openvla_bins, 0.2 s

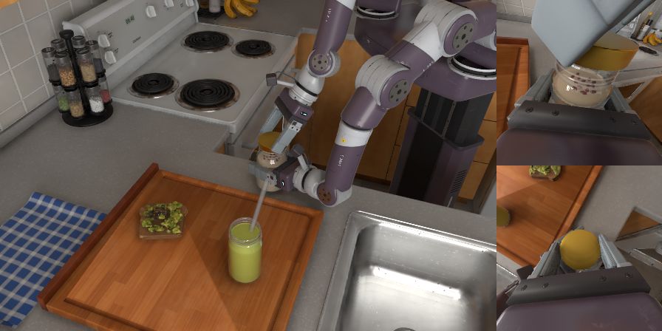R 60 -67 1087, -51 76 41, -30 -60 74, 72. L 45 -13 1156, -69 -32 65, 71 -45 54, 84. Camera 791, 0 -77 -63

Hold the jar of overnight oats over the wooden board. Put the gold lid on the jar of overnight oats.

128 128 128 128 128 128 167 128 128 128 128 128 128 200
